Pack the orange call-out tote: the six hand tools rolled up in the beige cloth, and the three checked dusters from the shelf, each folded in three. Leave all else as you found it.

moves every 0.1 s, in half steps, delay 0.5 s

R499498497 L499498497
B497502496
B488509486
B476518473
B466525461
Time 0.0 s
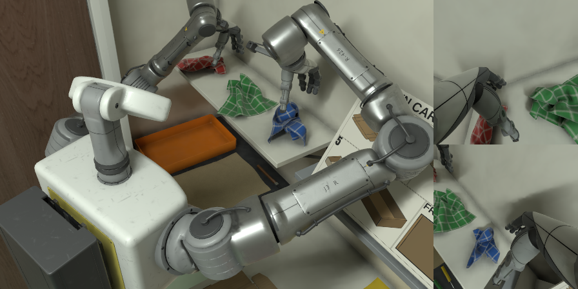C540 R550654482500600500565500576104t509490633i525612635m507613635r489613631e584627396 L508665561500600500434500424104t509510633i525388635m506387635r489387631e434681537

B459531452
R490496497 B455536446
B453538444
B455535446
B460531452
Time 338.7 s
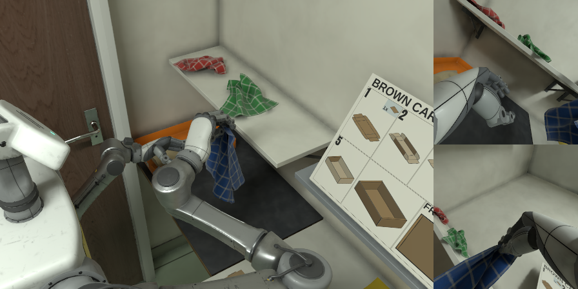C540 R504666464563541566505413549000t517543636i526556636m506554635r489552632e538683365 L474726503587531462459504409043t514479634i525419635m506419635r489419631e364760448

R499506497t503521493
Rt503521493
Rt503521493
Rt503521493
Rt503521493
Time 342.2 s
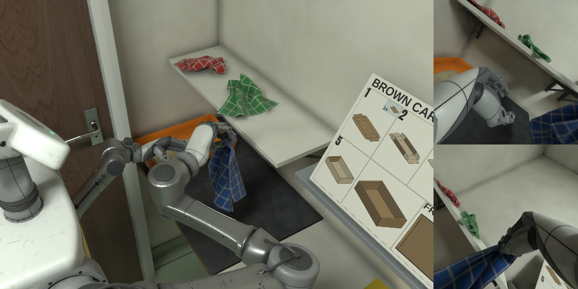C540 R505676466567550555514419557000t517543636i526556636m506554635r489552632e535687369 L474726503587531462459504409043t514479634i525419635m506419635r489419631e364760448

Rt503521493
Rt503521493
Rt503521493
Rt503521493
Rt503521493
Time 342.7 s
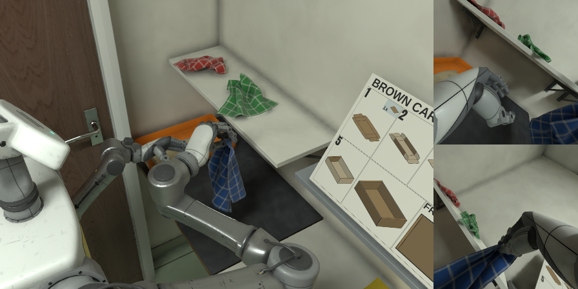C540 R505676466567550555514419557000t517543636i526556636m506554635r489552632e535687369 L474726503587531462459504409043t514479634i525419635m506419635r489419631e364760448

Rt503521493
Rt503521493
Rt503521493
Rt503521493
Rt503521493
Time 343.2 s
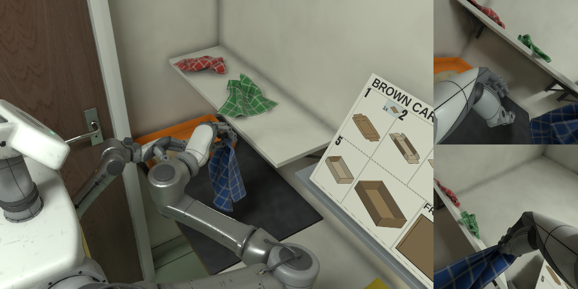C540 R505676466567550555514419557000t517543636i526556636m506554635r489552632e535687369 L474726503587531462459504409043t514479634i525419635m506419635r489419631e364760448

Rt503521493
Rt503521493
Rt503521493
Rt503521493
Rt503521493
Rt503521493
Rt503521493
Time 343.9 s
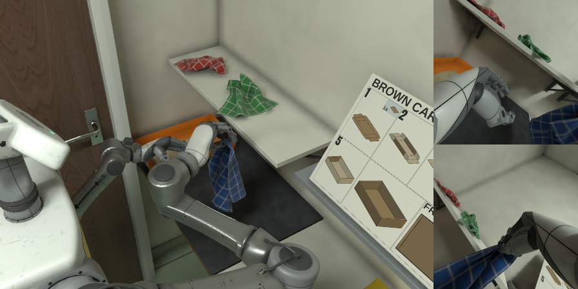C540 R505676466567550555514419557000t517543636i526556636m506554635r489552632e535687369 L474726503587531462459504409043t514479634i525419635m506419635r489419631e364760448

Rt503521493
Rt503521493
Rt503521493
Rt503521493
Rt503521493
Rt503521493
Rt503521493
Rt503521493
Rt503521493
Rt503521493
Rt503521493
Rt503521493
Rt503521493
Rt503521493
Rt503521493
Rt503521493
Rt503521493
Rt503521493
Rt503521493
Rt503521493
Rt503521493
Rt503521493 Lt500498500i500502500m500502500r500502500
Rt503521493 L505494491500508500500t501495500i500505500m500505500r500505500
Rt503521493 L513492487498516499500
Rt503521493 L518490485497522498500t500496500i500502500m500501500
Rt503521493 L521488485495526497500t500501500i500501500m500501500
Rt503521493 L525486482495530497500t500499500i500501500
Rt503521493 L527484479495532497500t500494499i499504499m500503499
Rt503521493 L528484477495532497500t500499500i500501500m501500500
Rt503521493 L528486477495532497500i500499500
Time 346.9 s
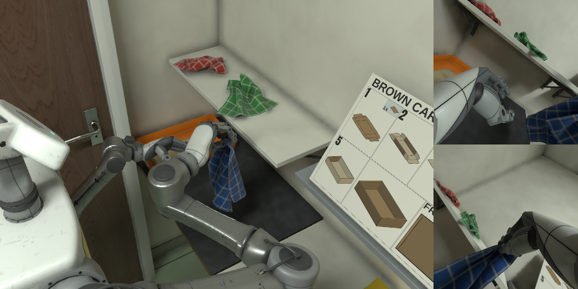C540 R505676466567550555514419557000t517543636i526556636m506554635r489552632e535687369 L476726501584530455452503412034t514475634i525424635m506424635r489424631e363759452

Rt503521493 L526488476497530498500m500499501
Rt503521493 L524488475497528498500
Rt503521493 L523488474497524498500e531490535
Rt503521493 L521492473497520498500
Rt503521493 L520494470498516499500
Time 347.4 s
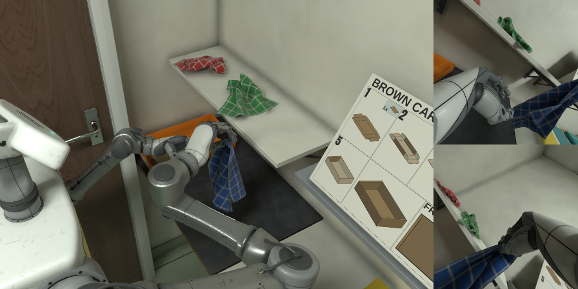C540 R505676466567550555514419557000t517543636i526556636m506554635r489552632e535687369 L483722495567524430428501431031t515472634i525426635m507425635r489424631e362752472

Rt503521493 L519496469498512499500
Rt503521493 L517498468498512499500
Rt503521493 L515498467498512499500
Rt503521493 L515496467498510499500
Rt503521493 L513496466498508499500
